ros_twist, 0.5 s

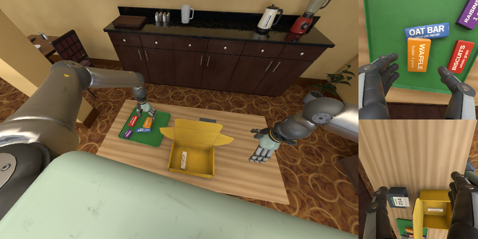R 440 -282 237, 13 2 -99, -99 -10 -14, 126, tips 0 -75 145, 23 74 147, 0 74 147, -23 74 147. L 548 382 82, -10 -2 -100, -10 99 0, 83, tips 0 51 145, 23 -49 147, 0 -49 147, -23 -49 147. Base. Head 16 56. Camera 124 19 801, 53 15 -83, 27 -96 0

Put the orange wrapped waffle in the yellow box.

right_twist: {linear: {x: 0.000, y: 0.000, z: 0.000}, angular: {x: 0.00, y: 0.00, z: 0.00}}
right_gripper: {position: 0.126}
right_thumb: {thumb_x: 0.000, thumb_y: 0.000, thumb_z: 0.000}
right_index: {index_x: 0.000, index_y: 0.000, index_z: 0.000}
right_middle: {middle_x: 0.000, middle_y: 0.000, middle_z: 0.000}
right_ring: {ring_x: 0.000, ring_y: 0.000, ring_z: 0.000}
left_twist: {linear: {x: -0.015, y: 0.001, z: -0.071}, angular: {x: -0.01, y: -0.03, z: 0.01}}
left_gripper: {position: 0.071}
left_thumb: {thumb_x: 0.000, thumb_y: -0.013, thumb_z: 0.000}
left_index: {index_x: 0.000, index_y: 0.009, index_z: 0.000}
left_middle: {middle_x: 0.000, middle_y: 0.011, middle_z: 0.000}
left_ring: {ring_x: 0.000, ring_y: 0.009, ring_z: 0.000}
cmd_vel: {linear: {x: 0.000, y: 0.000}, angular: {z: 0.000}}
head: {pan: 0.00, tilt: 0.00}
